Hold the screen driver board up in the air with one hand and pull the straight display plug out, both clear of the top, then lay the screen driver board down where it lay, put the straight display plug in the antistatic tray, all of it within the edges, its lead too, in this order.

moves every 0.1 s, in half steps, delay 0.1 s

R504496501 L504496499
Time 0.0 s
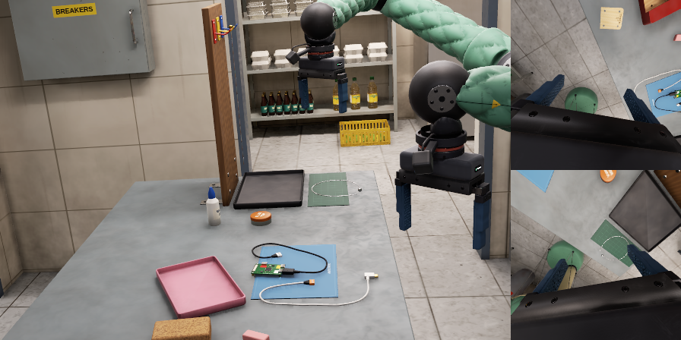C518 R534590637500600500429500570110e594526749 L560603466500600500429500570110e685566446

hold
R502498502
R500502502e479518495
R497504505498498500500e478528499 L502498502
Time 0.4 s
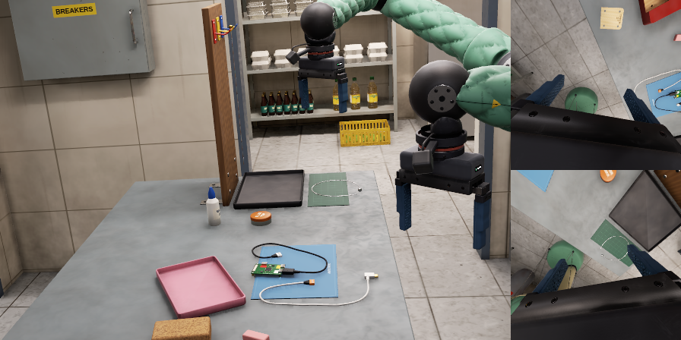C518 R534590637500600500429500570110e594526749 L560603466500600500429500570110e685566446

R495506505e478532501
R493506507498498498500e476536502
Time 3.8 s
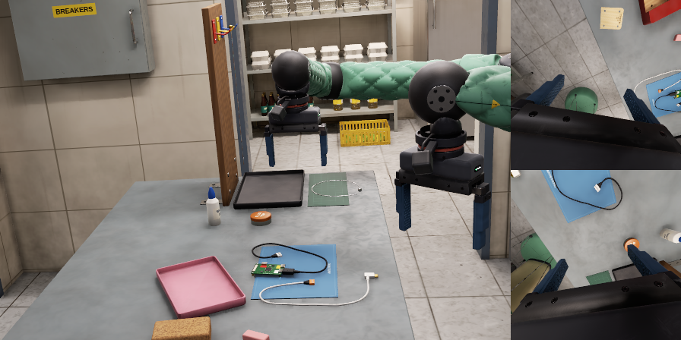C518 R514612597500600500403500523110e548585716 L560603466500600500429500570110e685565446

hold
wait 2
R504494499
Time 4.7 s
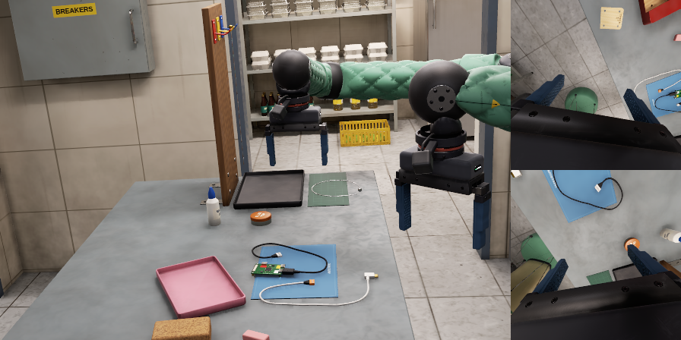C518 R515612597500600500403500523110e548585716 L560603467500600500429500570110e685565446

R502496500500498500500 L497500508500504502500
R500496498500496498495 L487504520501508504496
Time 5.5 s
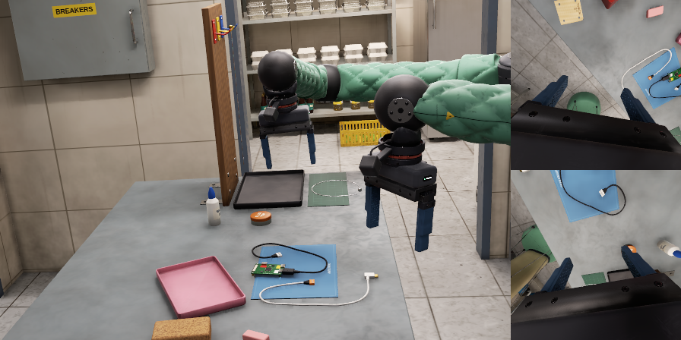C518 R510611594508600500401508510090e546586711 L545611485492600502448494585098e674570453

R473490482498476486500 L443526579500528512500e435526550
R471490480498474486490 L443526579498530512497
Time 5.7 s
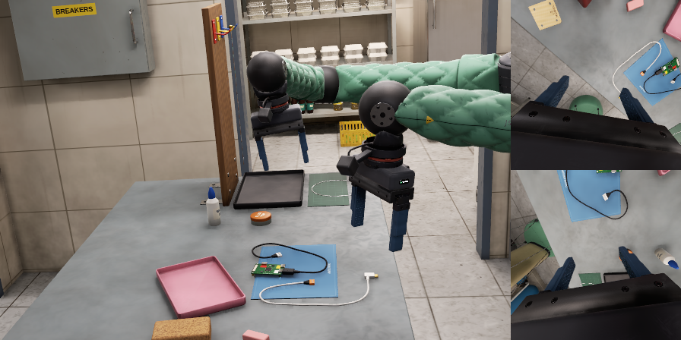C518 R507611592514599500401514501081e544586708 L539614494489599503458492590094e668572457

R469490480496474484500 L443526579498530512500
R471490480494474485490 L443524579498528510496
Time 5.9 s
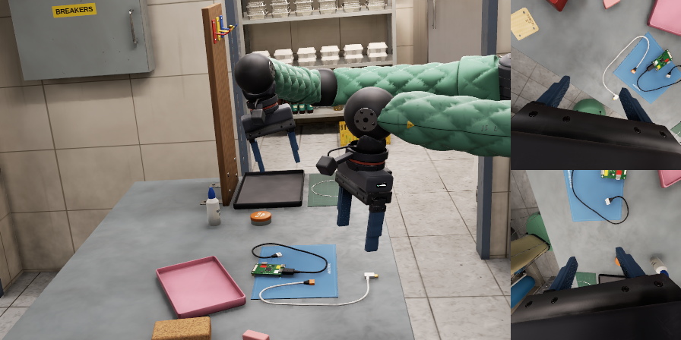C518 R503610590520598501402520490071e542587703 L532617503485599504469492595091e663574461

R473490482494474485500 L443524579498528510500e440520561
R471488482494476485491 L445524579498528512496
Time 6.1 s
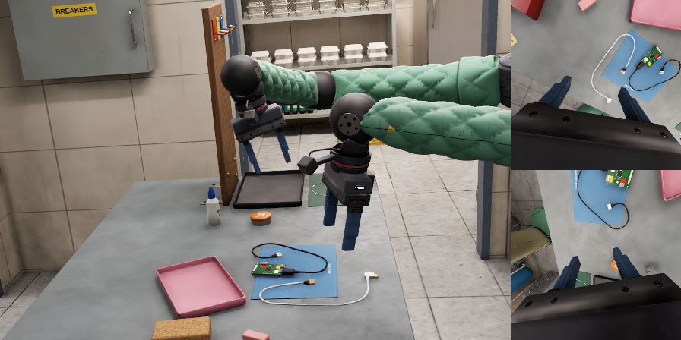C518 R499609588526597501405525480061e540588699 L525620511482598505480492598087e657577467

R471488480494476485500e479504440 L443524577496528513500
R471490480492476485491e482494446 L443526577496526513496
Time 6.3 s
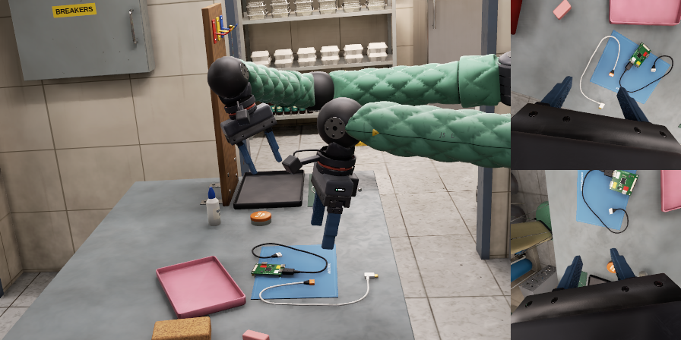C518 R496608586532595501410531471052e538588694 L518623520478597506491492599083e651578472

R471490482492476485500e482480446 L441526579494528513500
R473488484492476487494e484478448 L443524577494528513497
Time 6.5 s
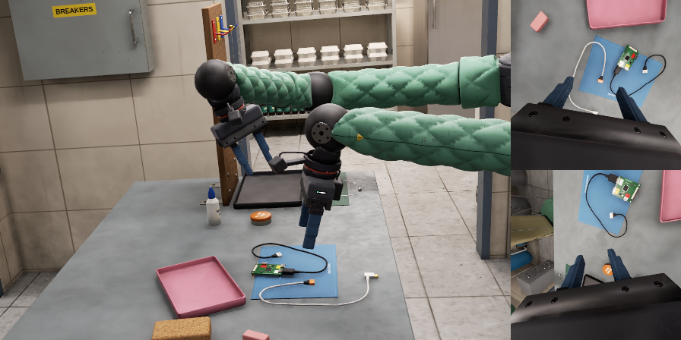C518 R492608584538593501415535461043e537587689 L511627529475596506502494600079e646580479

R480488485492480489500e487486451 L448526574496524513500
R482488487493484491496 L452528570496522513500
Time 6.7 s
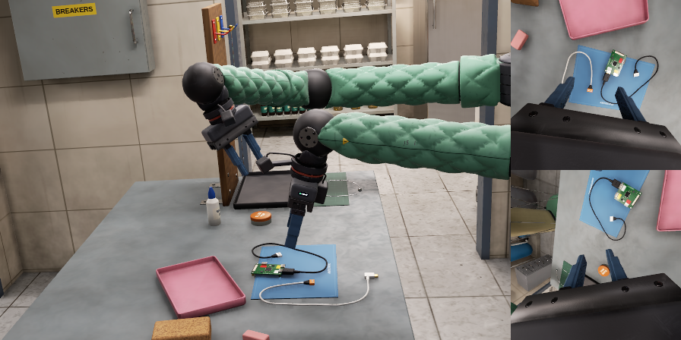C518 R489607582542591502421538453037e535584685 L504630537471595507512496599076e641582486

R486492488493488493500 L460532556495516509500
R491496491495492495500 L472534541497510505500
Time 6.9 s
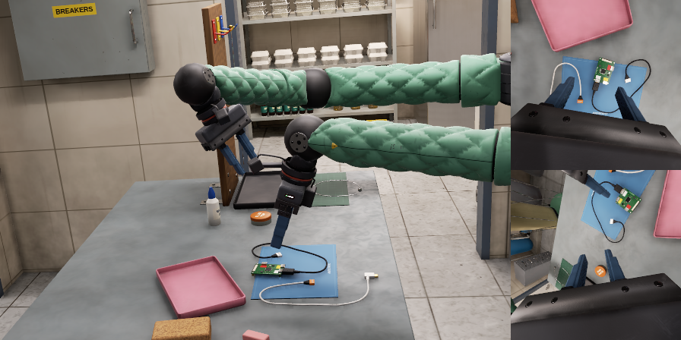C518 R486606581546589502425540447033e534582681 L499634545468594508521499598076e636584492

R495494495497494496500 L484528527
R497492496498496498500e496474476 L492518515
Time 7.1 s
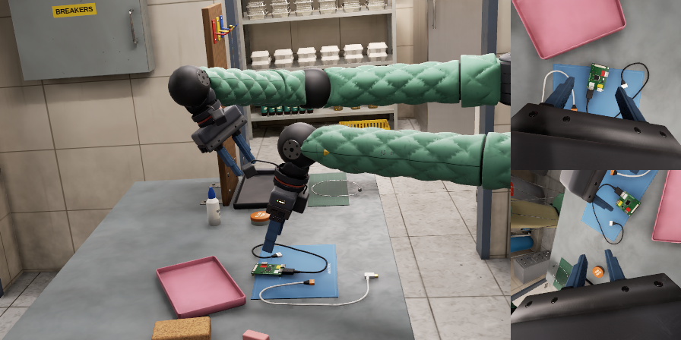C518 R485607580548588502427541444033e534582679 L496638549468594508524500597076e633587498

Re495480481 L499508506
R504494501500500500500 L502502502500500502500
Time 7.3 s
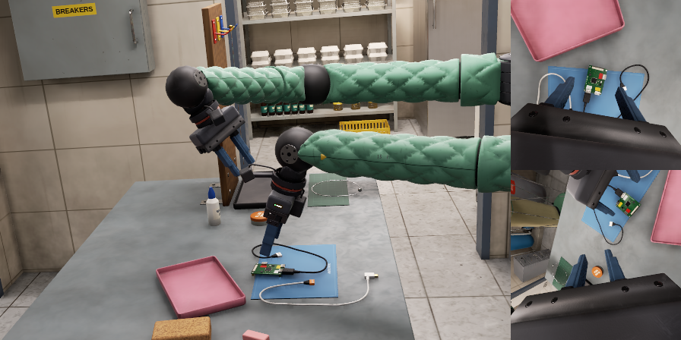C518 R484606579548588502428541443033e534579679 L495640550467594508523500597076e632588500

hold
R502498500
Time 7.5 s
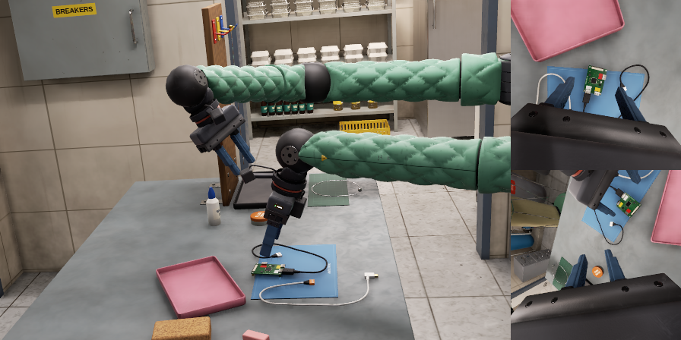C518 R485606580548587502429541443033e534578679 L495641550467594508523500597076e632589500

hold
hold
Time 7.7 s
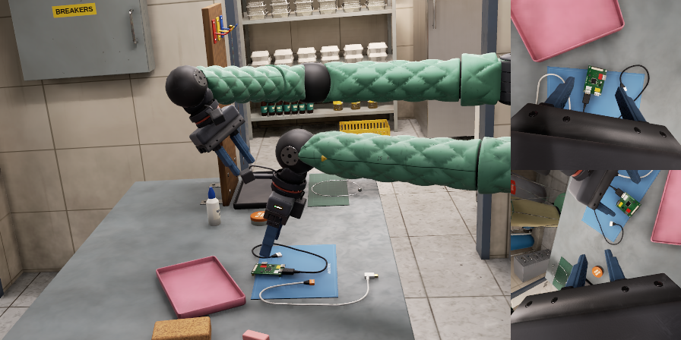C518 R484606580548587502429541443033e534578679 L494641550467594508524500597076e632589500

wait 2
L506494499
L508492499
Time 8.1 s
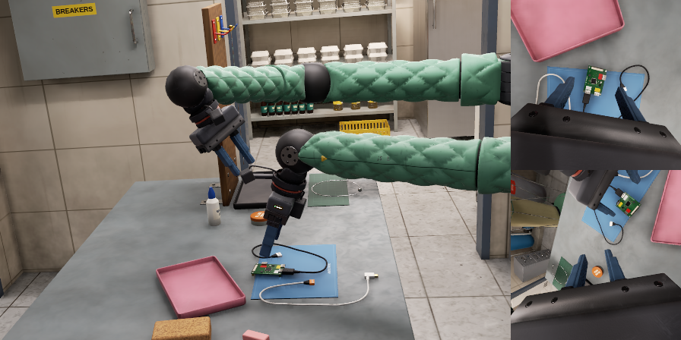C518 R484606580548587502429541443033e534578679 L494641550467594508523500597076e632589500

Le489498520
hold
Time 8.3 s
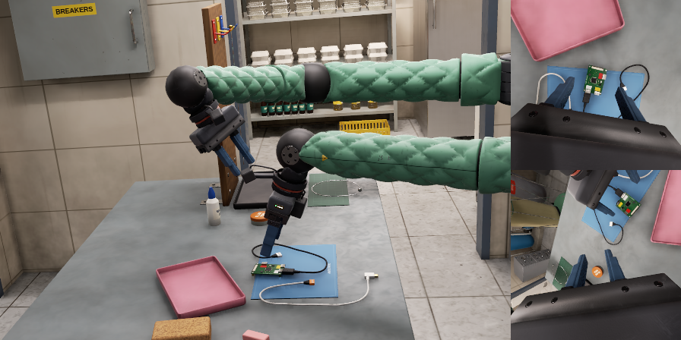C518 R484606579548587502429541443033e534578679 L495640550467594508523500597076e633589499

R504494499
hold
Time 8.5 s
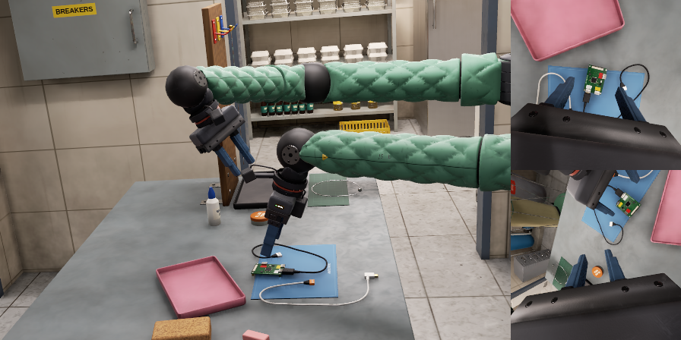C518 R484606579548587502429541443033e534578679 L495640550467594508523500597076e633587499

R504496499 L504494499500500500497
L504500501
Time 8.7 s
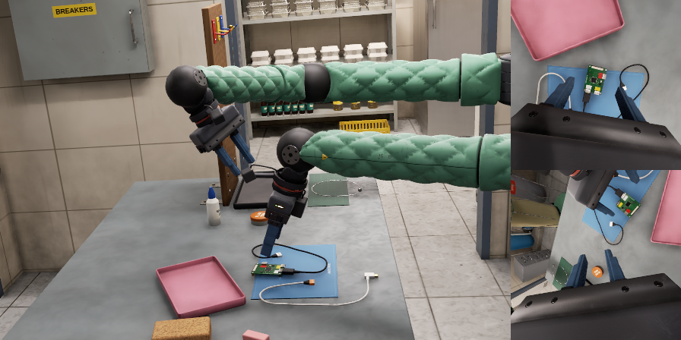C518 R485606579548587502429541443033e534578679 L495640550467594508523500597076e633587499

L502508502500500500493
L502520502500500502500
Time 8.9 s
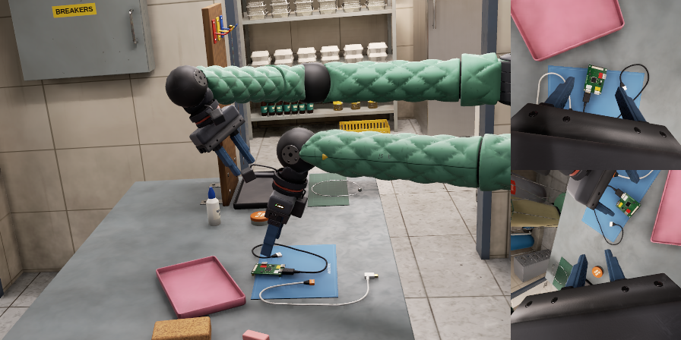C518 R485606579548587502429541443033e534578679 L495640550467594508523500597073e633588499

L502530502500500502497
L500538502
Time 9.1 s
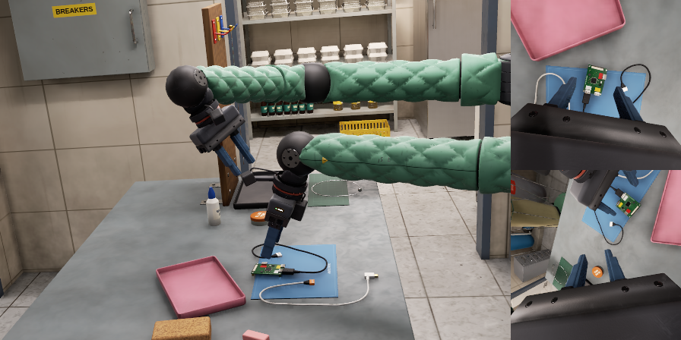C518 R485606579548587502429541443033e534578679 L495643550466594508523500597069e633589499

L500538502
L502530502
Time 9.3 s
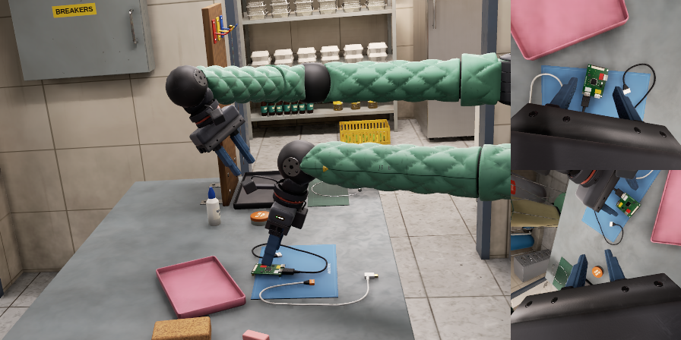C518 R485606579548587502429541443033e534578679 L495648550466594508523500597066e632592500

L504522501
L504512499500500502500
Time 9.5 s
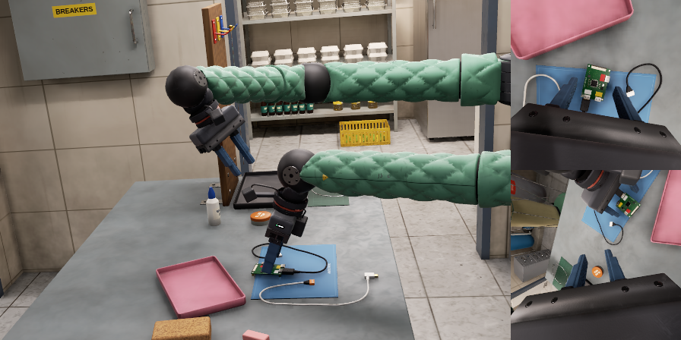C518 R484606579548587502429541443033e534578679 L494652551466594508523500597066e632594500

L502504500
hold
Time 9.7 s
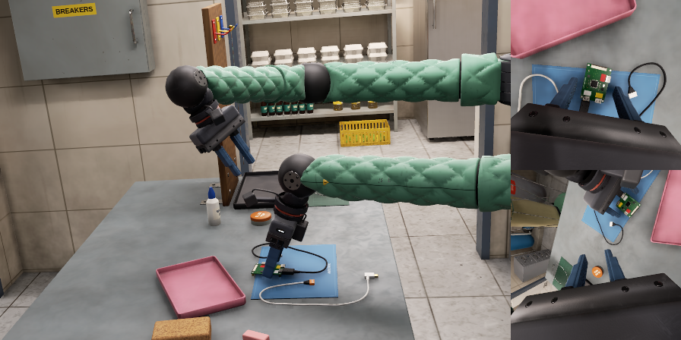C518 R485606579548587502429541443033e534578679 L494654551466594508524500597066e633596500

hold
L504496499500500500464
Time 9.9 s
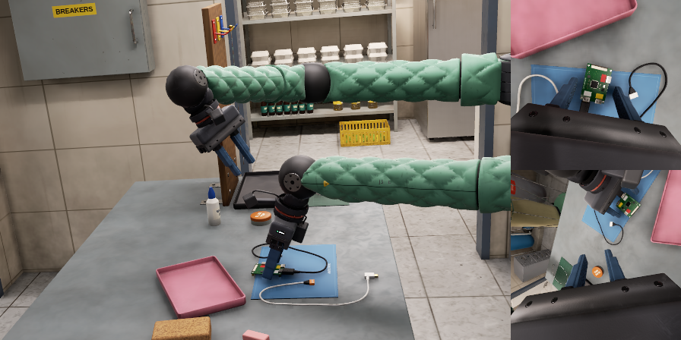C518 R485606579548587502429541443033e534578679 L494654551466594508524500597066e633596500

hold
hold
